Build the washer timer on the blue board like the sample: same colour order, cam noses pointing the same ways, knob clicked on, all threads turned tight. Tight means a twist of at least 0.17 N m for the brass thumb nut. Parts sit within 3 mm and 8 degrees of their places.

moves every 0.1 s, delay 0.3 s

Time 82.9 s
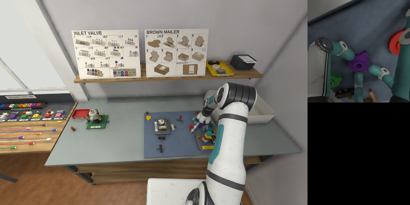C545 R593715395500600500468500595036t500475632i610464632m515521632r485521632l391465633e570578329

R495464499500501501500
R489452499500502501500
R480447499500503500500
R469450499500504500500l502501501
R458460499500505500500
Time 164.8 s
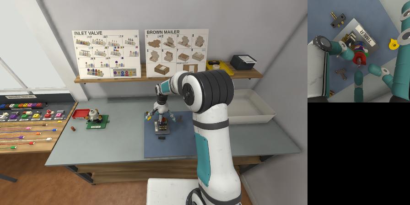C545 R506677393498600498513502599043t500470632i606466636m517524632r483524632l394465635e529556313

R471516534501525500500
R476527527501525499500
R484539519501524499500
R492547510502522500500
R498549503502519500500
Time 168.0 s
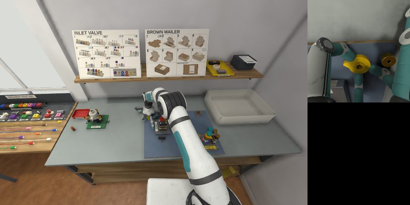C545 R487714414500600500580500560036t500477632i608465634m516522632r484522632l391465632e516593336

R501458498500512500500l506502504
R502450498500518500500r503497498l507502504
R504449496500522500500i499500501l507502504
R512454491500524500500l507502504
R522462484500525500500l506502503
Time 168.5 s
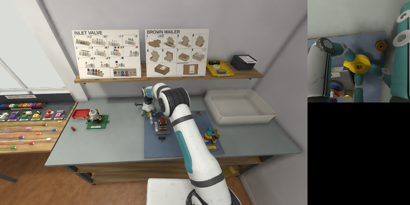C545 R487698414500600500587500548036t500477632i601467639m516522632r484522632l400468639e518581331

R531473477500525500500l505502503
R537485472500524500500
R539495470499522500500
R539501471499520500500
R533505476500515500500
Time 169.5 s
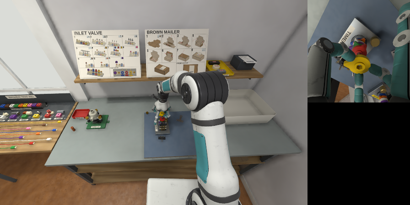C545 R513680395500600500597501478036t500477632i600467640m516522632r485522632l410471645e532557315

hold
hold
R499502499501500500500
R498506499502499500500
R499508499
R500507499
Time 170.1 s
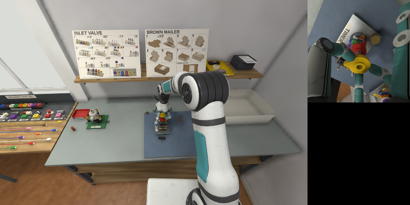C545 R514682394501600500597499476036t500477632i600467640m516522632r485522632l410471645e532557315

R501504499
hold
hold
hold
hold
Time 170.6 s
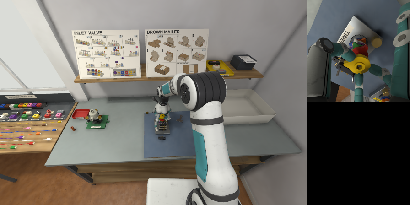C545 R513685394501600501597500477036t500477632i600467640m516522632r485522632l410471645e531559316

R501505499
R501511499
R501512499m497496498r501496499l501500500
R501509499
R501505499
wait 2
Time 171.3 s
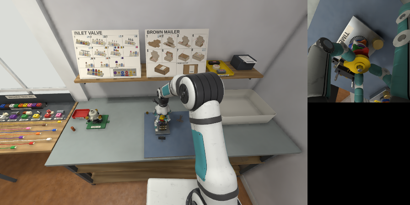C545 R513689394501600501597500477036t500477632i600467640m516522632r484522632l410471645e531560318

hold
Rt500502499m499498499r502498499
R501498499t500500499m500499500r500499500
Rt500499500m500501500r500501500
R501496499m501501500r499501500
R501487499t500499500
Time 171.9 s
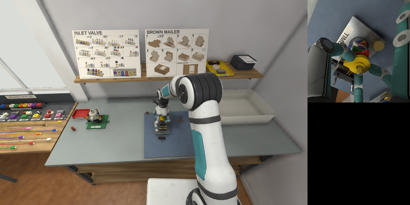C545 R513691394501600501597500477036t500477632i600467640m516522632r484522633l411471645e531561319

R501477496t500498500i501500499m501501500r499501500l498499499
R503470482t500496500m502502500r498502500
R506470465t500496500i503499498m501502500r499502500l495498497
R508478453i508497494m501500500r500501500l488496494
R509488447499500500500i509497493l487496492
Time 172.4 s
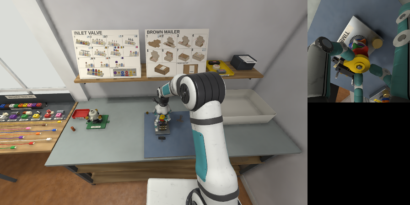C545 R514684393501600501597500477040t500474632i600468640m517524633r483523633l410471645e532556313

R510496445497500500500i506498495m500499500l485495490
R510501445495500500500i505499496l488496491
R509508447494500500500i504499496l491497493
R508515449493500499500
R508527455493500499500i503499497
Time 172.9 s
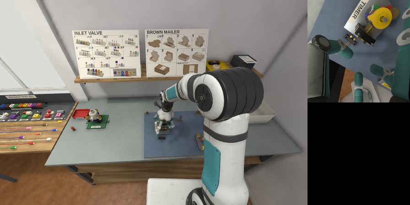C545 R518676367501600499597499477044t500470632i609465633m518524633r482525633l394466635e536544294

R507537464494500500500l499500499
R505543475495500500500
R503543485496500500500i504499496
R502535493497500500500l498499498
R502524497
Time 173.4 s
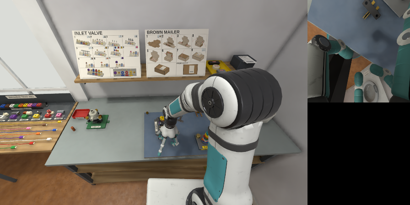C545 R521688345501599489597496477044t500470632i610464632m518524633r482525633l388464630e536543294

R501511498r500500499l498499498
R501503498500500500500
hold
hold
R501506500
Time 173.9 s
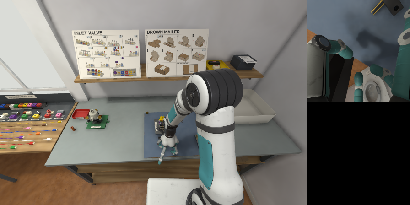C545 R522704341502599485597495477044t500470632i611464631m518524633r482525633l387463629e532551307

R501513501500500501500
R500515501
R500512499
R500506498
R499501497i502499498
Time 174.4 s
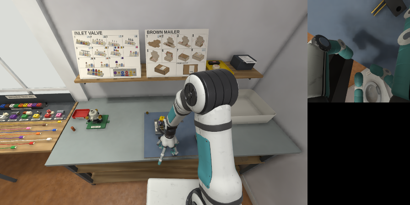C545 R522707341501599484597495478044t500470632i611464631m518524633r482525632l387463629e532553310

R496499496i502499498
R493499496i503498497
R491499494i502499497
R489499493i501499498
R488499492
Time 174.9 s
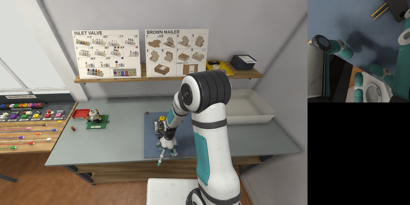C545 R520711340501599484597495477044t500470632i611464631m518524633r482525632l387463629e530555312

R487499492i501500500
R487499492
R488499492
R488500492
R488500492
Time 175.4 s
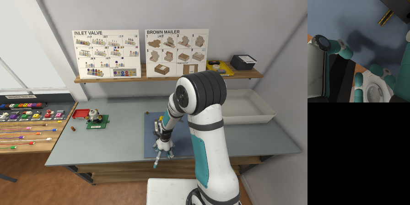C545 R513711337501599485597495477044t500470632i613463628m518524633r482525632l387463629e526555310

R488499492
R488499492
R488499492
R488499492
R488499492
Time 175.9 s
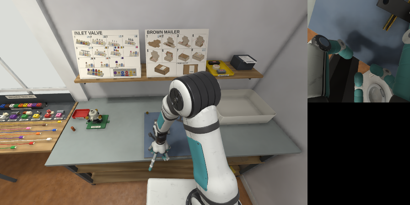C545 R506711333501599485597495477044t500470632i614464628m518524633r482525632l387463629e522554308

R488500493
R489500493
R491499494i499499501
R496499496
Ri499499500
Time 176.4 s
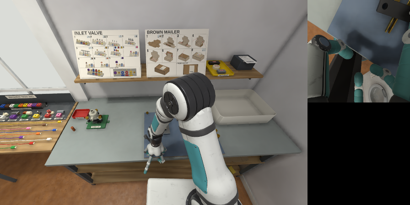C545 R500711330501599485597495477044t500470632i614464629m518524633r482525632l387463629e518554306

Ri498500502
Ri497501502
Ri497501502
R502500497
R505500493i496501502
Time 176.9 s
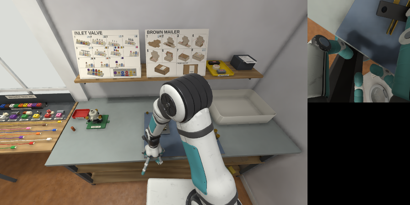C545 R497711328501599485597496477044t500470632i612463629m518524633r482525632l387463629e517554305

R509500490i502499497
R511500488i503500496
R510500489i504500495
R506500494i503501496
R503500497499501500500i503501496
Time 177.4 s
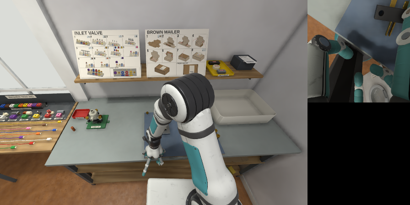C545 R499710327501599486597496477044t500470632i609463632m518524633r482525632l387463629e518553304

R501500499i503501495
Ri503500495
Ri504500494
R504499498500498500500i505499493
R509499496500495500500i505499492
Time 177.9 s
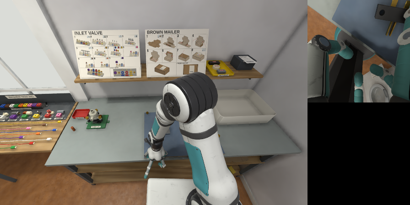C545 R501711324501599485597496477044t500470632i611464631m518524633r482525632l387463629e519553304

R512499495500493500500i503499496
R513499495500492500500i500499499
R514499495500491500500i500499500
R514499495500491500500i497500503
R513500495500492500500
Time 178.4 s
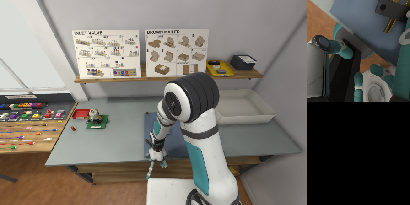C545 R504711323502599485598496483044t500470632i613464629m518524633r482525632l387463629e520552304

R512500496500492500500i501500498
R509499497500494500500i502500498
Ri503499497
hold
R501500499
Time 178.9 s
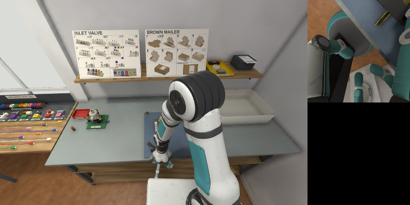C545 R511711321504599485600496499044t500470632i610464632m518524633r482525632l387463629e522551304

hold
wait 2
R502499499
hold
hold
R501498499500499500500t500501500
